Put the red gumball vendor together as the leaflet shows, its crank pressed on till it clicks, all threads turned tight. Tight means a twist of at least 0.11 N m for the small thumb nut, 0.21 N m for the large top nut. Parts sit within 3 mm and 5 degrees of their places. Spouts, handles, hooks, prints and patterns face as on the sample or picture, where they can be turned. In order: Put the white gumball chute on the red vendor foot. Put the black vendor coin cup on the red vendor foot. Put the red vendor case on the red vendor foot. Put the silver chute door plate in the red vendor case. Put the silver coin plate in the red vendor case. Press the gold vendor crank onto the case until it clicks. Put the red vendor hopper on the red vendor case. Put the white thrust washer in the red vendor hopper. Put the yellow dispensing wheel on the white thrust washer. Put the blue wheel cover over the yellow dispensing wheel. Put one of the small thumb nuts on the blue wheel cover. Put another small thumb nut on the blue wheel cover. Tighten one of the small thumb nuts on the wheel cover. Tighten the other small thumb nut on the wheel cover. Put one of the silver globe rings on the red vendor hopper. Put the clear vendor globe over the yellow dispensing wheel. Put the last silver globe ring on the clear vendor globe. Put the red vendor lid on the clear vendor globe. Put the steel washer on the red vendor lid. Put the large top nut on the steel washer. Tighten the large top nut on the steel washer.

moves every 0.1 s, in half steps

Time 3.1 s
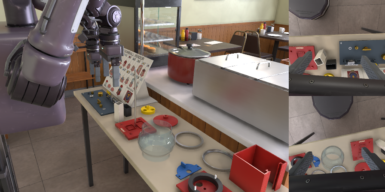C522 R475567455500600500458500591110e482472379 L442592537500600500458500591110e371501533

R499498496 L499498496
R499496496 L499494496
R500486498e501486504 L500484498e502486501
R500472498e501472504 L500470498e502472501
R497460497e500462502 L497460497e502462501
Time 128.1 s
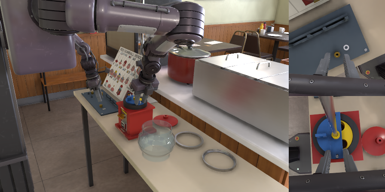C522 R499608501479592534584499554027e530512412 L441635566524597501503500400030e373512567

hold
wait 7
R499500496
hold
hold
L499522496
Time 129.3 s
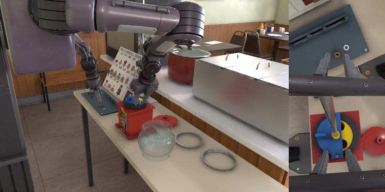C522 R499609501479592534584499554037e530512411 L441635566524597501503500400030e373512567

L499544494
R499500496 L499544496e530528505
L500534498e519524501
L500518498
hold
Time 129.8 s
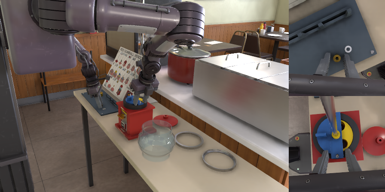C522 R499609501479592534584499554037e530512411 L441646566524597500503500400030e379517567

hold
L500496498500498500470
hold
L500498498
hold
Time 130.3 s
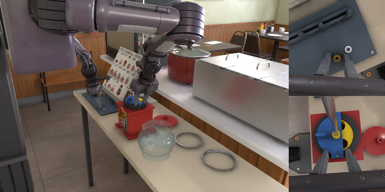C522 R499609501479592534584499554037e530512411 L441645566524597501504500400020e379517567

hold
hold
hold
hold
R502484491500504502500 L499478494500496500500
R507468486497514505500 L495456489500488500500
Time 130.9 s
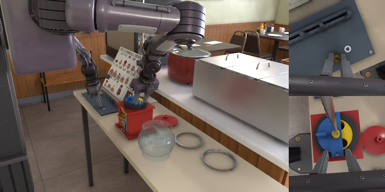C522 R499607500479592534586501551037e530512410 L441642566524597501506500400014e378516567

R510462481493534512500 L488444468500474500500
R509464479488552519500 L484442446500462500500
R512472474488560524500 L489446435500456500500
R517480471486564524500 L497452431500456502500
R520488466486566524500 L504456427500458502500
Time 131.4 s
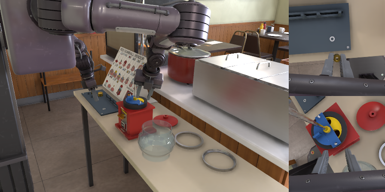C522 R503599494479591535597522500037e531511401 L439628550522597510542500409014e368511565

R520492466486566524500 L514456426500456500500
R520498466486564524500 L520458427500456500500
R520502464486564524500e497504464 L525458430500456500500
R520502464486564524500 L530460432500456500500
R518504466486562524500 L533462436500456502500
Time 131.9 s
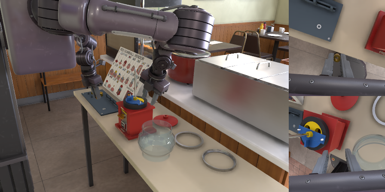C522 R509599484479591535571539442037e530514390 L446616531516597518575500434014e383516569

R518506466486562524500 L538464439500458502500
R518506464486562524500 L543464442500458500500e652520490
R518506464486562524500 L549464442498456500500e661492475
R518506464486564524500 L552464443499454502500e666458462
R518508464486564526500 L555464447500454502500e652438449
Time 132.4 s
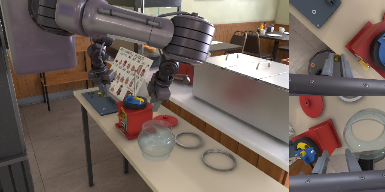C522 R514601475478591535514539409037e528517380 L459607516508597523595500469014e425517565

R518506466486564526500 L557466450500454502500e627430439
R518506466484564525500 L560468454500454500500e602430437
R518506466484564525500e496502493 L563468457500456500500e583432436
R516508467484564525500e489506474 L567472462500456500500e568434433
R518506466486564524500e487510472 L570476468500456500500e555436432
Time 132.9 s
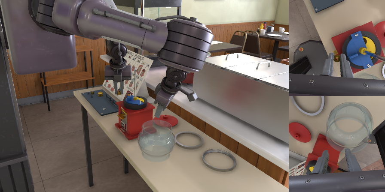C522 R520603466478591535450521416037e525518372 L478598504497597525599500512014e452498547

R517504469486564524500e490504476 L576480472498456499500e545442433
R517502469486562524500 L577484476498456499500e538452430
R512500476488550519500 L575498487500458500500e535474435
R508498483491536515500 L571512494500460500500e532506446
R504498491494520508500 L547526498500470498500
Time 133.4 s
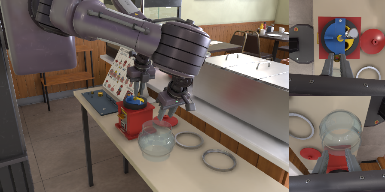C522 R525604459478590536415500447037e522518365 L499598499487597521587501549014e463488529

L517534502500482498500
L501526504
R494498501
hold
hold
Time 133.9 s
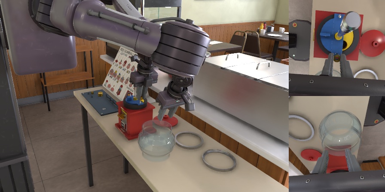C522 R524604459478591536415500448037e522518365 L500603500487597520584500554014e465493527

hold
hold
R497498503
R495498505 L495498503
hold
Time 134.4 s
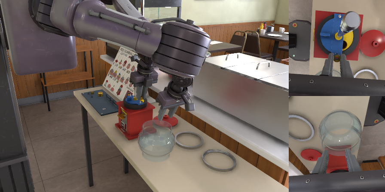C522 R524604459478591536415500448037e522518366 L500603500487597520584500554014e465493527

hold
L496500501
hold
L496502501
L496510501
L497514503500504500500
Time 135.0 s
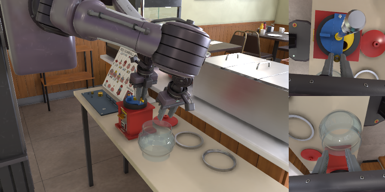C522 R524604459478591536415500448037e522518366 L500604500487597520585500553014e465494528

L497510503500514500500
L496504501501524498500
L496502499501530498500
L498504500500534500500
L498504500500536500500
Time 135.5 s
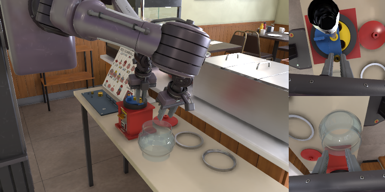C522 R524604459478591536415500448037e522518366 L500606500493597523596500529014e465493527

L496504501500532500500
L496502501500524500500
L496502501500516500500
hold
hold
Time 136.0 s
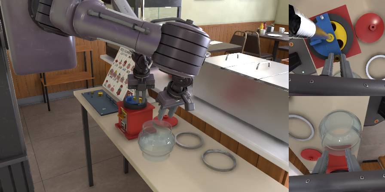C522 R524604459478591536415500448037e522518366 L500607500497597524599500513014e465491526

L496502501500500500510
L496502501500500500508
hold
hold
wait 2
L498498500
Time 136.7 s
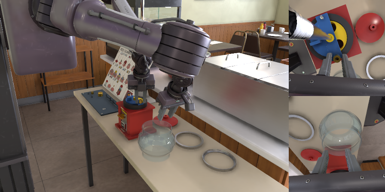C522 R524604459478591536415500448037e522518366 L500607500497597525599500513022e465492526

hold
hold
L496478501e498482499
L494454500500498498508e491466504
L481430497499490494500e478456520
L462418497496482493500e466452536
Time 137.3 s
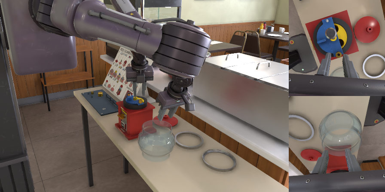C522 R525604459478591536415500448037e522518366 L497595500498597524598497518030e462485528

L439426512496476491500e452454554
L418446527495474489500e441464567
L411470546495474489500e432478573
L412488560496474491500
L418502566496474491500
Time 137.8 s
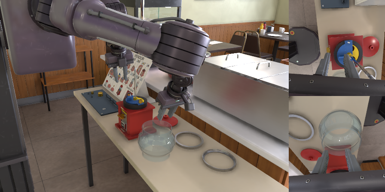C522 R524604459478591536415500447037e522518366 L476585511503598519590489542030e444476547

L423510571496474491500
L424518575494474491500e391528573
L427522577494474491500e372550574
L432526579494476491500e355570564
L436530580494476491500e344578544
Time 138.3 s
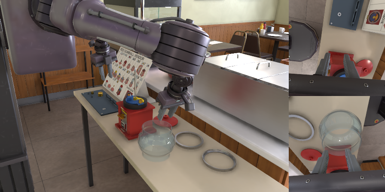C522 R524604459478591536415500448037e522518366 L457591532508599514576485563030e411486567

L440534579494474491500e338584521
L442538581496472491500e340584498
L443540585496474493500
L448540586494474493500
L451542583494474491500
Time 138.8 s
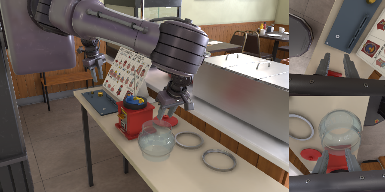C522 R524604459478591536415500448037e522518366 L442603555512599511557484581030e370504566

L453544582494474491500
L457546583492474492500
L460546585492474492500
L462548584492474492500
L463550582492474494500
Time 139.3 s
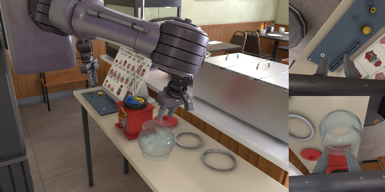C522 R524604460478591536415500448037e522518366 L430616579517598506534488593030e357507559

L465550581492476494500
L467550583492476494500
L470552584492474494500
L472554584492474494500
Re500500502 L471552582492476494500e555522523
